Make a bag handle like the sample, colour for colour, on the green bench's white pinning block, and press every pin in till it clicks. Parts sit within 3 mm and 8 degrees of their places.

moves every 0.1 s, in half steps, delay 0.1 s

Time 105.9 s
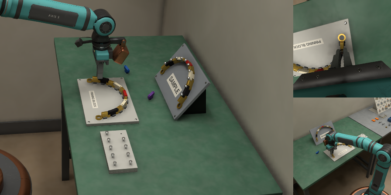C532 R475748669500600500478500598010

R498500498
R498504500
R498504500
R498504498500500500513
hold
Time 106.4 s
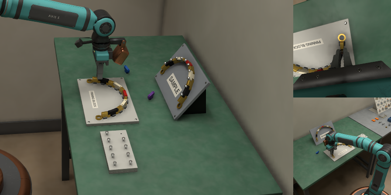C532 R475749669500600500478500598010

hold
hold
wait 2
R498484500
R498474500
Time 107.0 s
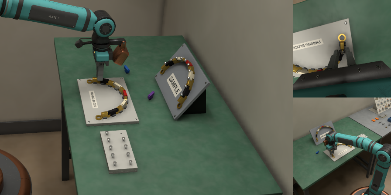C532 R475749669500600500478500598023

R498474500
R498482500
hold
hold
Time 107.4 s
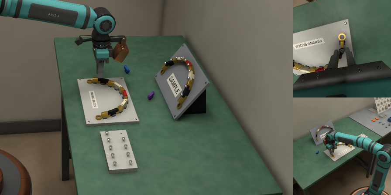C532 R475746669500600500478500598023

hold
R498498500500500500477
hold
hold
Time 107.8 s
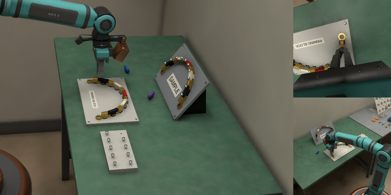C532 R475746669500600500478500598000

hold
R498500498
R498504498
R498512498
R498518500
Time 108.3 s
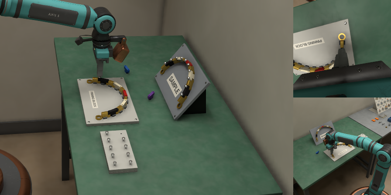C532 R475746669500600500478500598000

R498520500
R498522500
R498518500
hold
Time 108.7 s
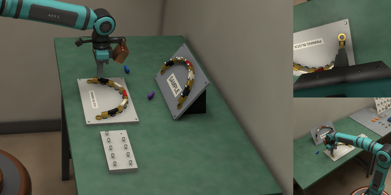C532 R475747669500600500478500598000

R498510500
R498500500
R498494500500500500517
hold
hold
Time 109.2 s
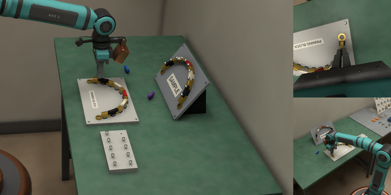C532 R475747669500600500478500598017

hold
R498500500
R498506500
R498510500
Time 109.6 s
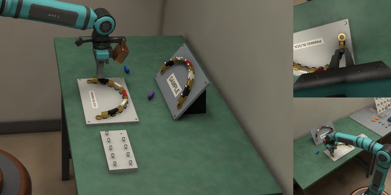C532 R475747669500600500478500598017

hold
hold
hold
R498498498500500500483
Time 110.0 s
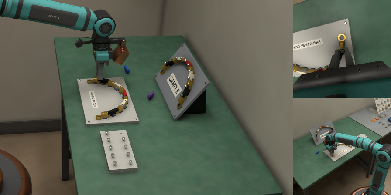C532 R475749669500600500478500598017

hold
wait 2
R498494500
R498488500
hold
